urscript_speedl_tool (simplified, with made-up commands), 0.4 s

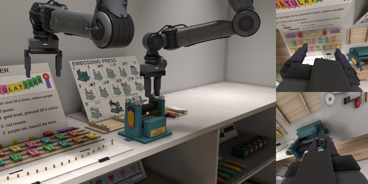R 59 260 1254, 0 100 0, 83 0 56, 34. L -337 160 1120, -7 99 7, 88 3 46, 94. Base. Camera 413, 0 20 98, 100 -1 0

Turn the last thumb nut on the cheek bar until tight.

right: speedl(in_tool([0.001, -0.001, 0.000, 0.00, 0.00, -0.45]), a=5)
right: rq_move(171)
left: speedl(in_tool([0.000, 0.000, 0.000, 0.00, 0.00, 0.00]), a=5)
left: rq_move(0)
set_base([0.000, 0.000, 0.000])
